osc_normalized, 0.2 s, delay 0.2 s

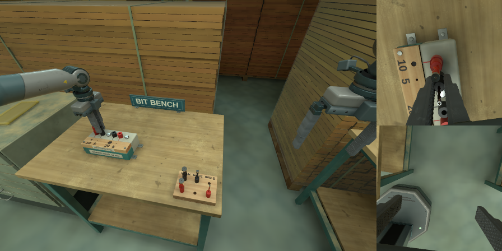R 499 -302 280, 0 0 -100, 0 -100 0, 128. L 626 535 108, 0 0 -100, 100 0 0, 16. Base. Camera 139 16 602, 76 14 -64, 18 -98 0

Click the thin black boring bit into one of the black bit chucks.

[0.000, 0.000, 0.000, 0.000, 0.000, 0.000, -1.00, -0.002, 0.001, 0.001, 0.002, 0.006, 0.001, 0.49, 0.000, 0.000, 0.000]
